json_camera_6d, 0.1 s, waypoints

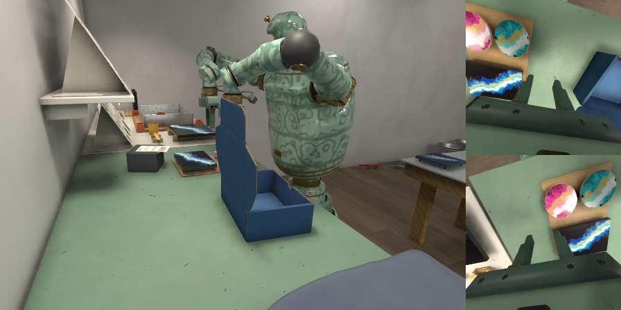R -95 -130 1236, 0 95 30, 35 28 -89, 40. L -4 -55 1003, -2 95 30, 36 28 -89, 40. Base. Camera 391, 2 -95 -30
{"right": {"position": [-0.095, -0.130, 1.236], "rotation": [0.935, -0.102, 0.340, 0.354, 0.280, -0.892], "gripper": 0.040}, "left": {"position": [-0.004, -0.055, 1.003], "rotation": [0.934, -0.087, 0.345, 0.356, 0.284, -0.890], "gripper": 0.040}, "base": [0.000, 0.000, 0.000]}

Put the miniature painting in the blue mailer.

{"right": {"position": [-0.095, -0.130, 1.235], "rotation": [0.938, -0.086, 0.337, 0.347, 0.286, -0.893], "gripper": 0.040}, "left": {"position": [-0.003, -0.055, 1.002], "rotation": [0.936, -0.075, 0.345, 0.351, 0.286, -0.892], "gripper": 0.040}, "base": [0.000, -0.009, 0.000]}
